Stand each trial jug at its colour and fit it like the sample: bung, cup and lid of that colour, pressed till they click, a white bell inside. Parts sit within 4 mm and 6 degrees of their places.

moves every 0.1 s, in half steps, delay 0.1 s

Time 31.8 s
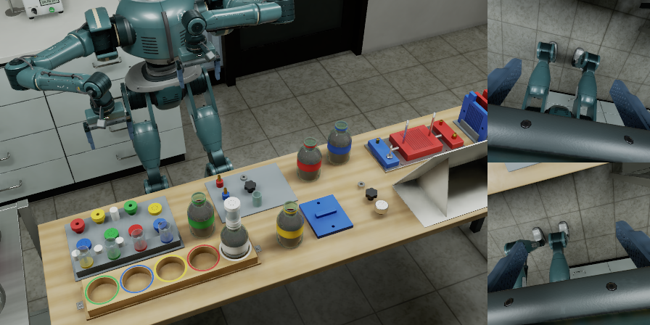C543 R391794587500600500406500466110e324749619 L459775636501600500406501465110e526729668

hold
R500496500 L500496500
R500482500e500482500 L500482500e500482500
R500466500e500464500 L500466500e500464500
R500454500e500456500 L500454500e500456500
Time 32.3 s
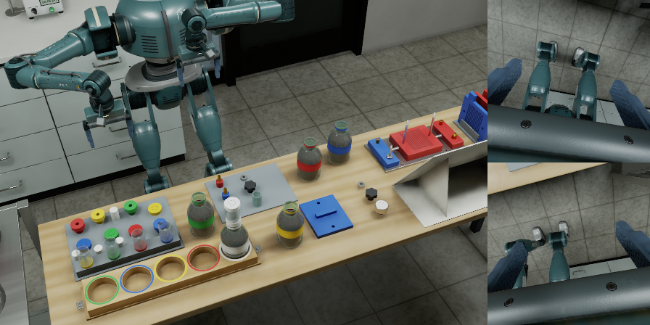C543 R391790586500600500406500466110e324745619 L459770636501600500406501465110e526725668

R500448500e500456500 L500448500e497454501
R500454500e500458500 L500454500e500458500
R500458500e500458500 L500458500e500458500
R500460500e500458500 L500460500e500458500
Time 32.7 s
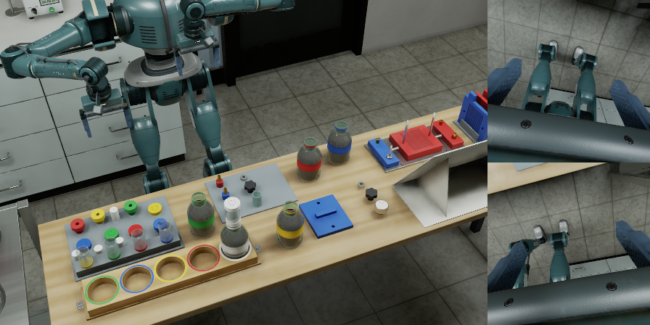C543 R391781587500600500406500466110e324738619 L459761636501600500406501465110e526718668

R500460500e500460500 L500460500e500460500
R500462500e500462500 L500462500e500462500
R500468500e500464500 L500468500e501466498
R500482500e497474501 L500482500e503474499
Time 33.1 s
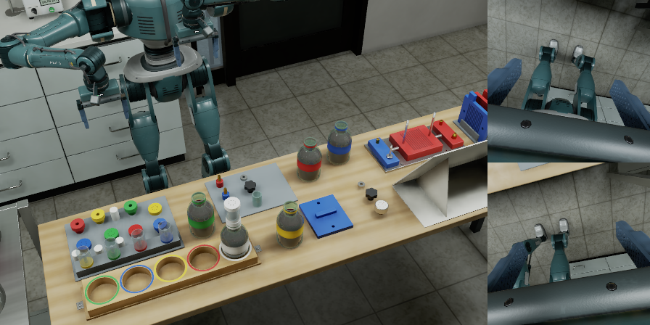C543 R391771586500600500406500466110e325728619 L459752636501600500406501465110e526707668

hold
L500502500
hold
hold
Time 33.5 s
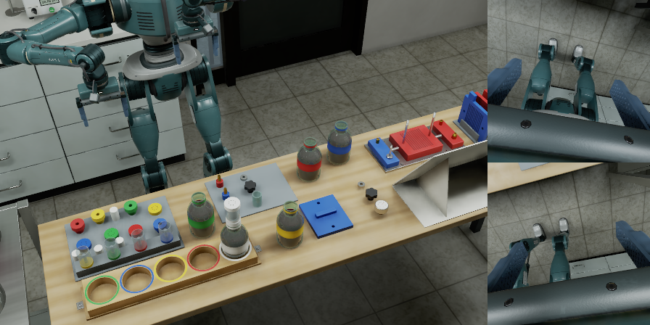C543 R391771586500600500406500466110e324726619 L459752636501600500406501465110e526706668

hold
B504502504
B513506512
B524512523
B535518534
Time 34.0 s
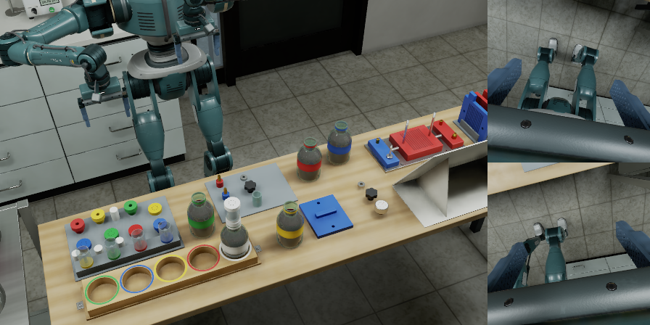C543 R394771585501600500406501465110e328726616 L461751635501600500407501464110e528706668

B544523543
B551527549
B554529553
B555530555
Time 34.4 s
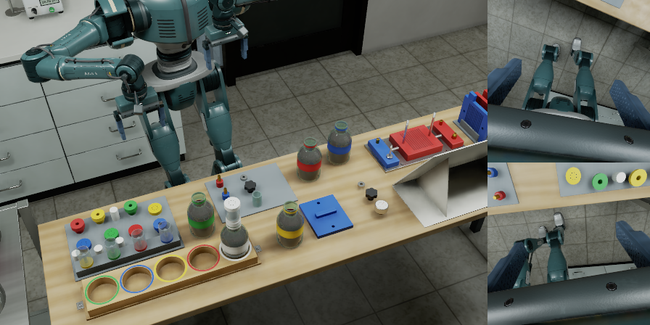C543 R431771567500600500412500452110e366726585 L491752626501600500413501451110e555706669

B555529554
B551527550
B546524545
B538520537
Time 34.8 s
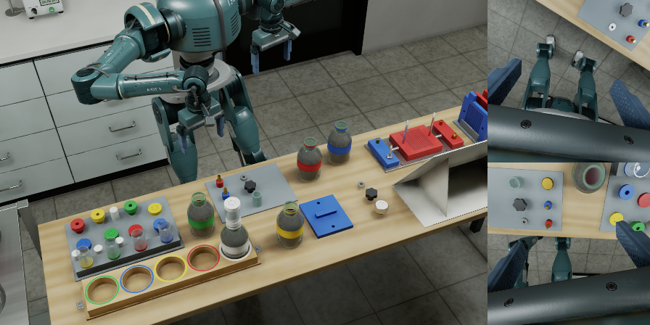C543 R475771553500600501421500438110e406726562 L525752622500600501422501438110e580706674

B528515528
B517509518
hold
hold
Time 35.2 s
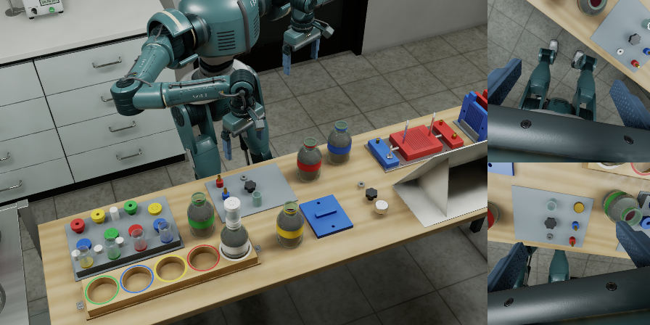C543 R496771550500600500426500433110e422726555 L541752622500600501427500432110e589706678

hold
hold
hold
hold
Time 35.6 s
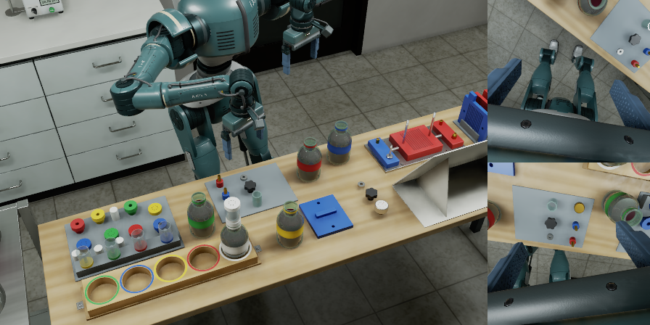C543 R495771550500600500426500433110e421726555 L540752622500600501427501432110e589706678

hold
E497500
E479501
E449503
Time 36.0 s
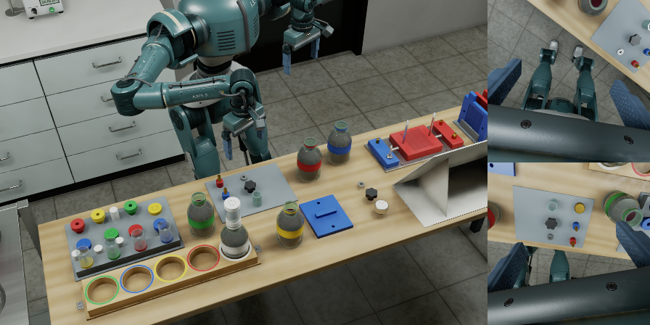C543 R495771550500600500426500433110e421726555 L540752622500600501427501432110e589706678

E416504
E395505
E391505
E408505
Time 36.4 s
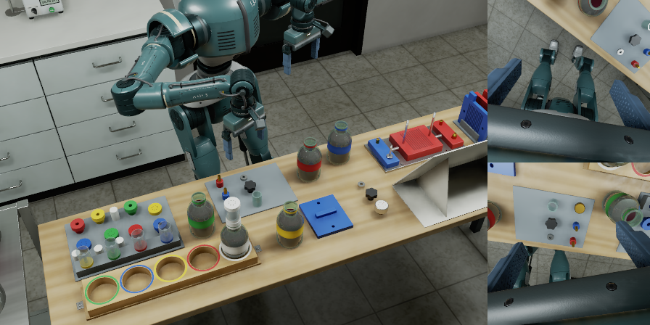C543 R495771550500600500426500433110e421726555 L540752622500600501427501432110e589706678

E440503
hold
hold
hold
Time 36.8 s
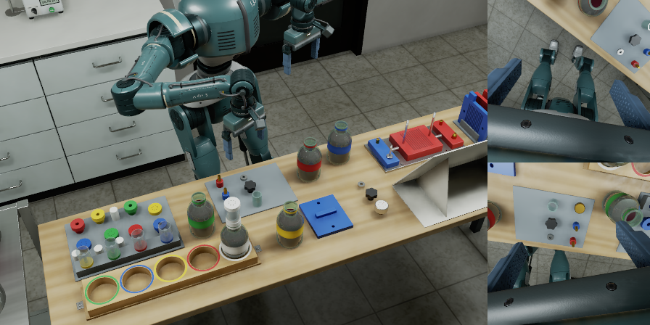C543 R495771550500600500426500433110e421726555 L540752622500600501427501432110e589706678

hold
hold
hold
R519512521500500500460 L522506517500498500500
R540524544500500500460 L547510539500494500500
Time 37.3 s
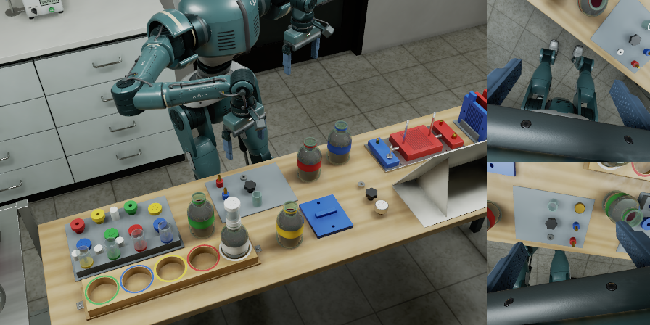C543 R496772552500600500426501433110e423726555 L541752623501600501427501432110e590706679

R557532565500500500460 L569514556500492500500
R564536574500500500463 L580518564500492500500
R567540578 L583518567500490500500e528526603
R570540577 L583518567500490500500e519526606
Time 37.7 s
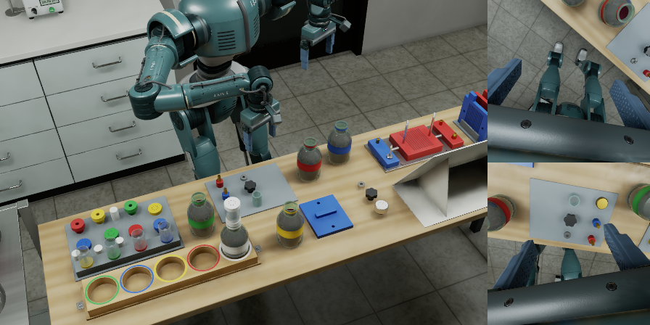C543 R510780567500600500426500433074e437729553 L557756636500600500432500427110e597712699

R569540579 L583518569500490500500e511532605
R570540577 L583518569500490500500e502532601
R569540579e590512517 L583518569500490498500e494530598
R568540578 L583518569500490498500e488532595
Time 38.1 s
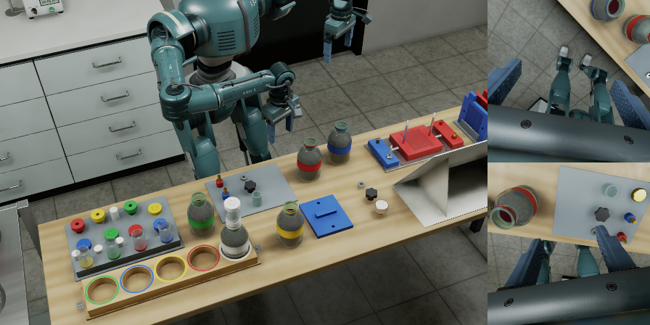C543 R523787582500600500426500433064e452732554 L573759650500600500437500423110e598717716

R566540576 L583518569500490500500e482528586
R563536570 L583518567500490500500
R551528556 L583518567500490498500
R535520539 L581518566502490498500
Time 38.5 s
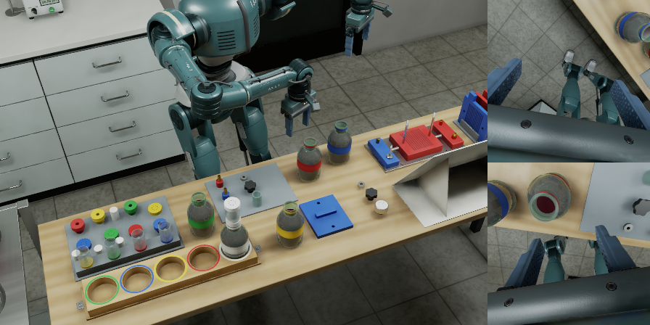C543 R539796599499600500426500433064e474736562 L594764666500600500443500418110e593725740

R518510519 L579516566502492500500
L574516561500492500500
R500500500 L558512549500492498500
L542508532500494498500
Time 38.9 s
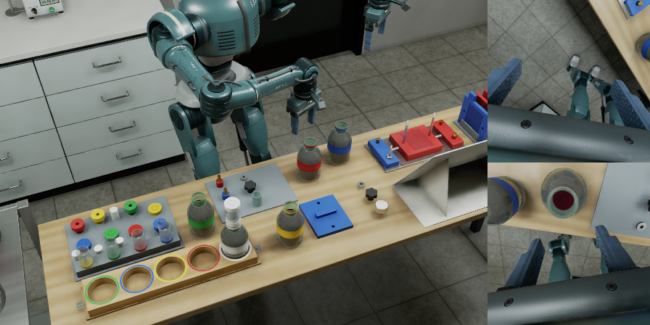C543 R541798601500600500426500433064e477737563 L608767678500600500448500414110e589728748

L522504515
hold
L500500500
hold
R503502496
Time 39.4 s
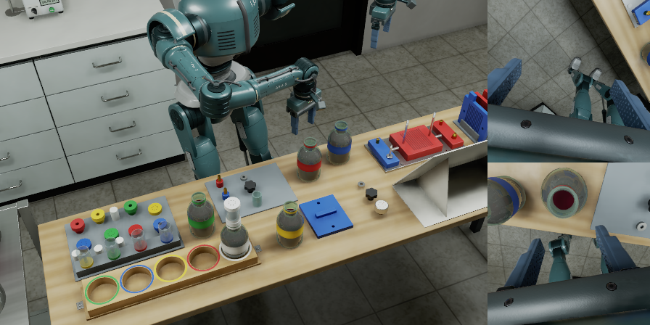C543 R541798601500600500426500433064e477737563 L612768682500600500450500414110e587729751

R514508484
R526518473
R526532471
R522542475
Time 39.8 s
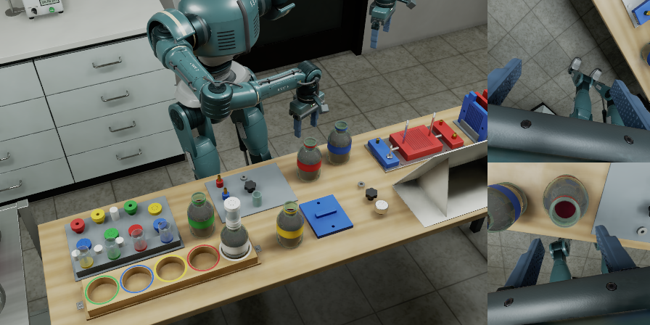C543 R544799598500600500426500433064e478738564 L612768682500600500450500414110e587729751

R512544486
R505540497
R502532500
R500524502
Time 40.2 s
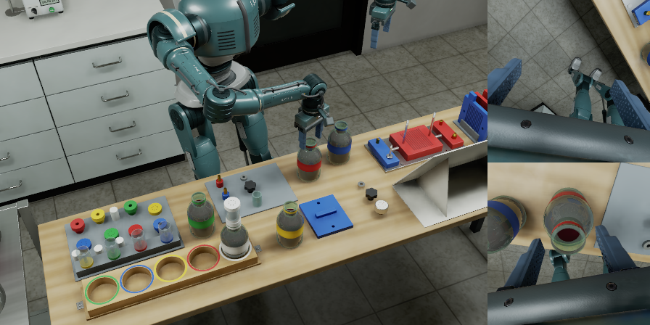C543 R547809595500600500426500433064e479743565 L612768682500600500450500414110e587729751

R500514500
hold
R500500500
hold
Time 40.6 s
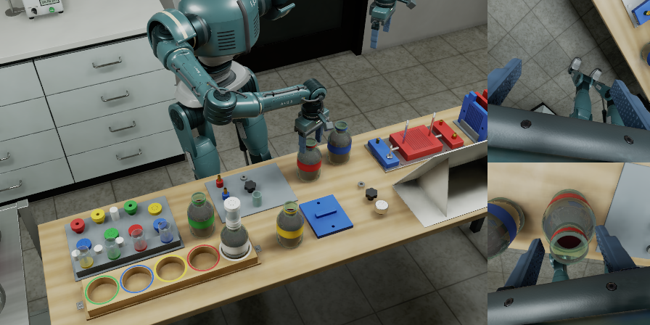C543 R547812595500600500426500433064e479745566 L612768682500600500450500414110e587729751

hold
hold
R500500500500500500468
hold
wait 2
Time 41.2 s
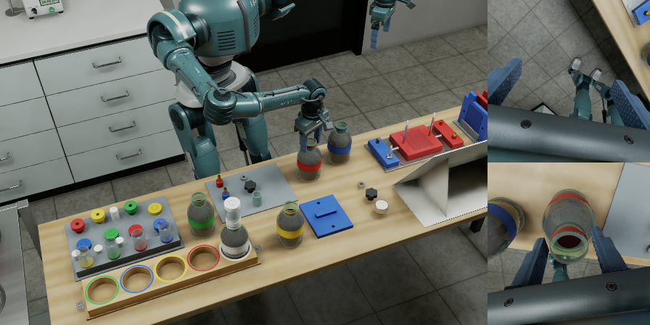C543 R547812595500600500426500433045e479745566 L612768682500600500450500414110e587729751

hold
hold
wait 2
R500474500e499480496
R496448497500502500500e495464491
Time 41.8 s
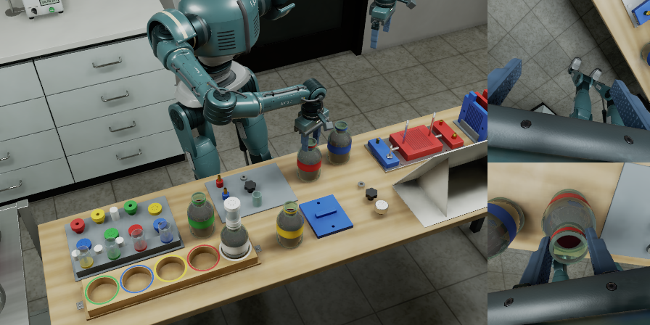C543 R547812595500600500426500433041e479745566 L612768681500600500450500414110e587729751

R484420484500504498500
R466406469498506500500
R448410452498508500500
R436424442500510500500
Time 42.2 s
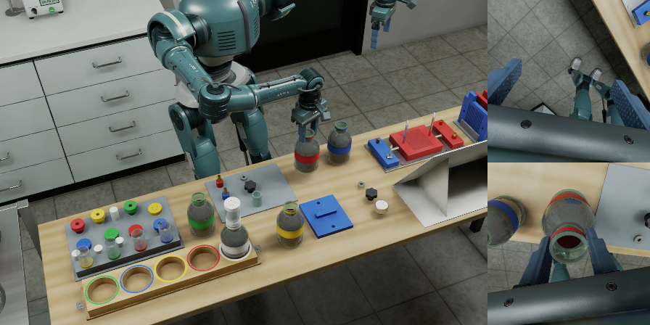C543 R543798591500600500424500435041e475737562 L612768682500600500450500414110e588729751

R427440435500510500500
R423450430500510500500
R421460430500508500500e404482478
R420466426498508500500e405478486
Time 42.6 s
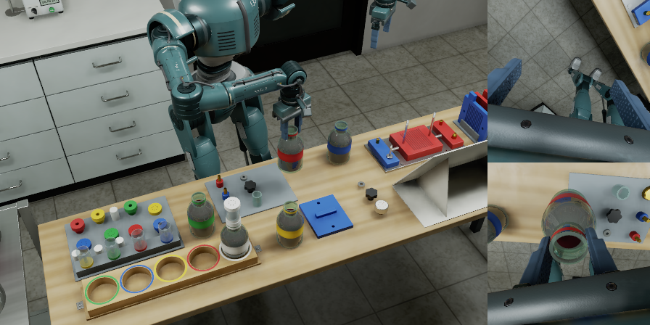C543 R525784576500600500419500441041e451730554 L612768681500600500450500414110e587729751

R418470427498508500500e406486493 Le498498500
R418472427500510500500e405492498
R420472426500510500500
R418474427500508502500
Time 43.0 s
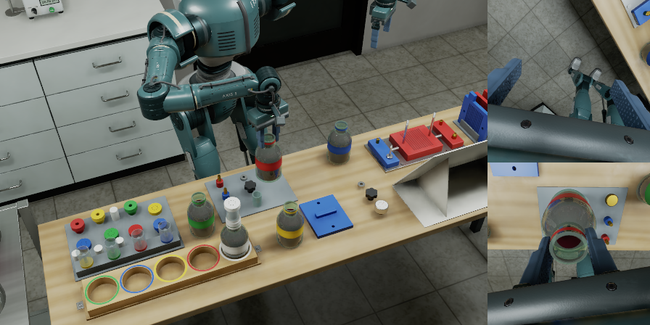C543 R507778560500600500415500447041e431728554 L612768681500600500450500414110e587730751

R419468428500508500500
R419470428500510500500
R420470426498510500500
R422472424498508500500e443496518
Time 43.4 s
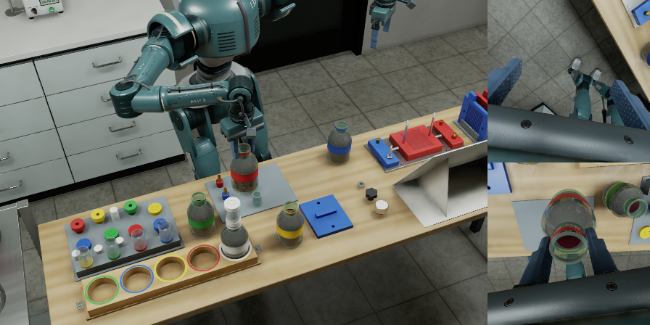C543 R489773544500600500412500453041e415728557 L612768681500600500450500414110e587730751

R422482422500508500500e449494519
R425496420500510500500
R431516421500510500500
R438534424500508500500
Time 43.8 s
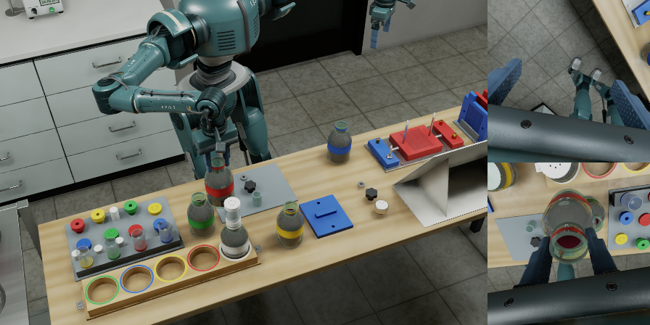C543 R474771529500600500409500458041e407728560 L612768681500600500450500414110e587729751

R449546434500508502500
R459548446500508502500
R473538460
R483526475500504500500
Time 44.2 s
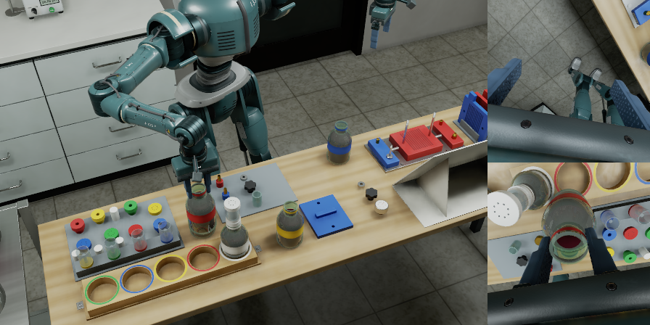C543 R461782513500600500407500464041e404731561 L612768681500600500450500414110e587729751

R494510489
R498500498
hold
hold
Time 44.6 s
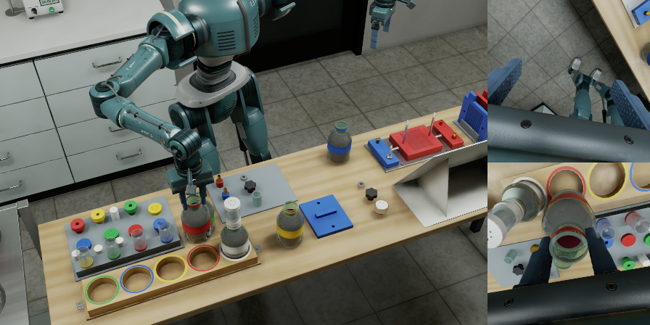C543 R460785510500600500406500465041e405732561 L612768681500600500450500414110e587729751

hold
hold
hold
R499492504
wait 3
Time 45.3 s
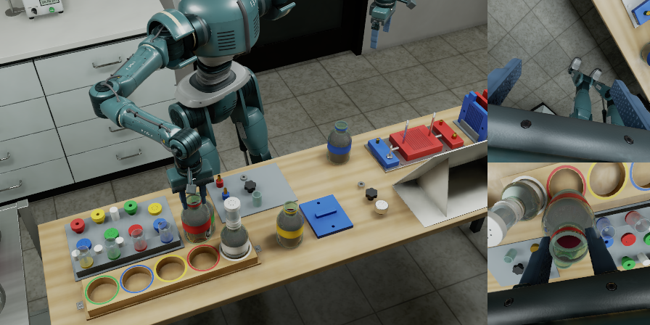C543 R460785511500600500406500465041e404732561 L612768681500600500450500414110e587729751

R506510489
R510528475
R512546469
R510550471e528508488
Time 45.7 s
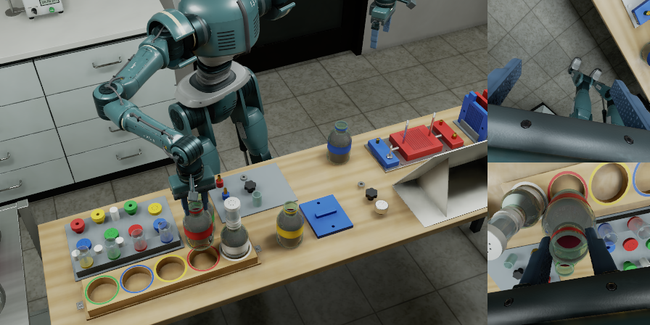C543 R461789507500600500406500465041e407733560 L612768681500600500450500414110e587729751

R507544481e521508493
R503532490e510508497
R500526498e504508501
R500520502e502508500
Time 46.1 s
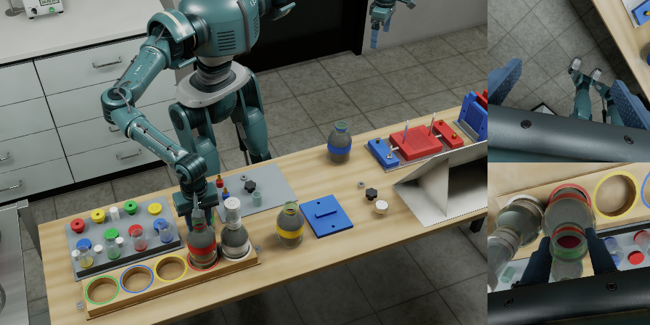C543 R462800503500600500406500465041e411735558 L612768681500600500450500414110e587729751

R502518502e502506500
R500516502e505502497
R500506500
hold
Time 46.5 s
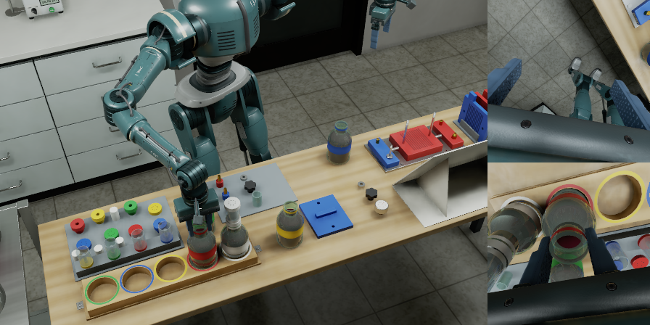C543 R462805503500600500406500465041e412737558 L612768681500600500450500414110e587729751

hold
hold
R500510502
R500524502
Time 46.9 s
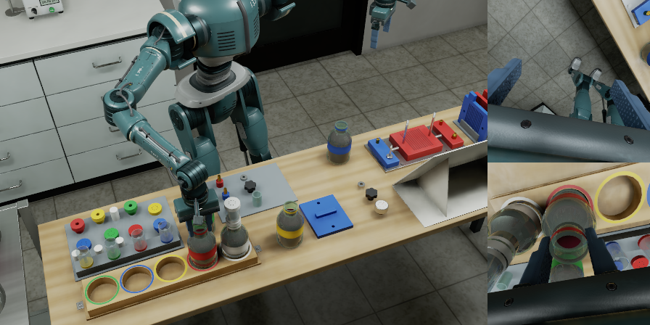C543 R462806503500600500406500465041e412737558 L612768681500600500450500414110e587729751

R500526502
R500520500500500500514
R500510500
hold
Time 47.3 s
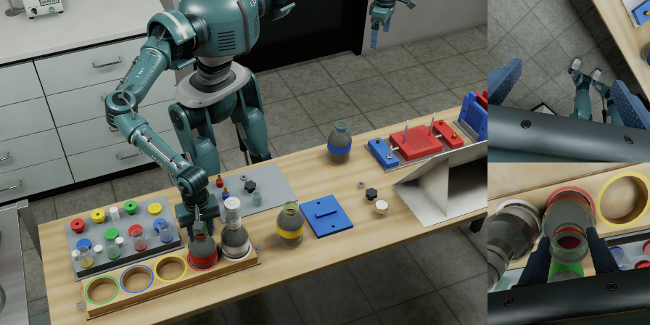C543 R462810503500600500406500465052e413739557 L612768682500600500450500414110e587729751

hold
hold
hold
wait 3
R498502500
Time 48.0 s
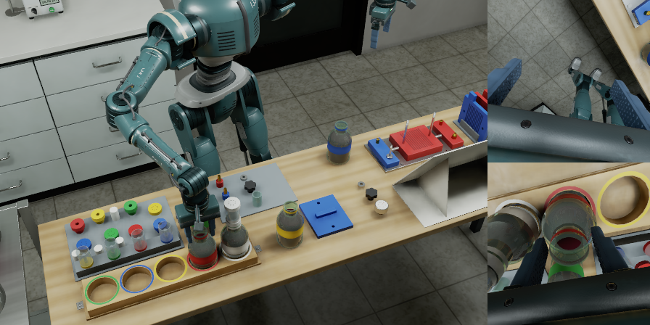C543 R462811504500600500406500465055e413739557 L612768682500600500450500414110e587729751

hold
hold
hold
R500474500500500500505
R502450502500500500510
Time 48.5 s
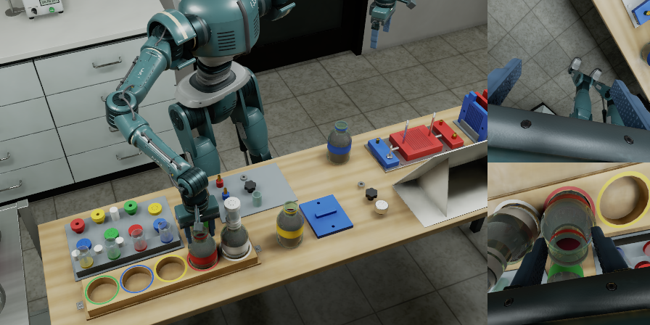C543 R462810504500600500406500465055e413738557 L612768682500600500450500414110e587729751

R503440521
R506444543
R519448561
R538456572500500500500
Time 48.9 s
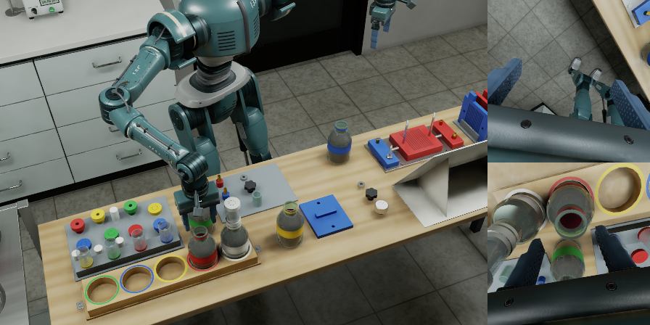C543 R463798510500600500406500465065e407735560 L612768682500600500450500414110e587729751

R561470567
R579484558e535490485
R590498545
R596506534
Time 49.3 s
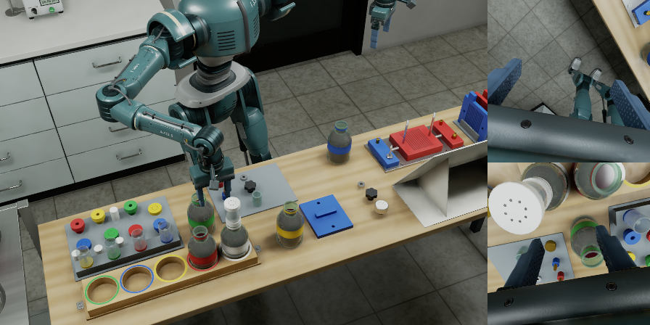C543 R475792522500600499406500465065e410733558 L612767682500600500450500414110e587729751

R599512526
R602510523
R600510524
R599510526e584500494
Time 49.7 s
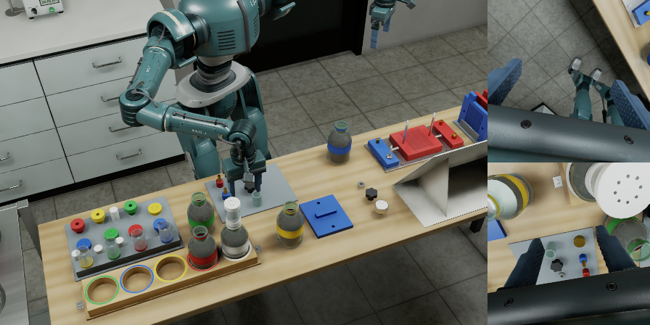C543 R499794529500600500406500465065e432735553 L612768682500600500450500414110e587729751

R593510526
R588508523
R568510518
R547508511
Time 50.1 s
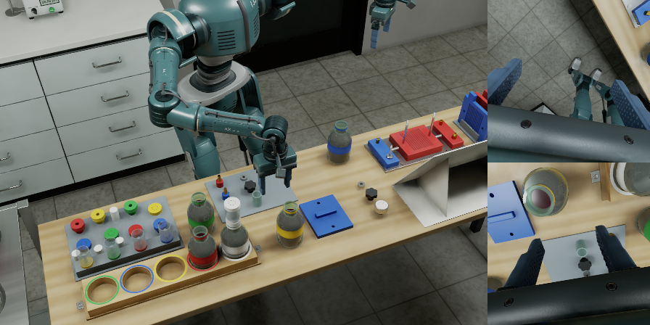C543 R517796534500600500406500465065e446735553 L612768682500600500450500414110e587729751

R523506505
hold
hold
hold
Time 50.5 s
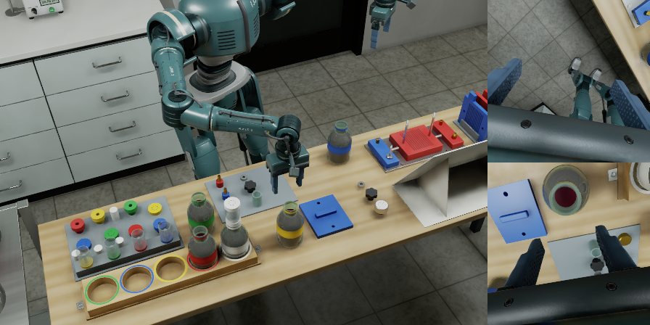C543 R524798535500600500406500465065e452736554 L612768682500600500450500414110e587729751

R505506479
R510516457
R513532455
R509542465
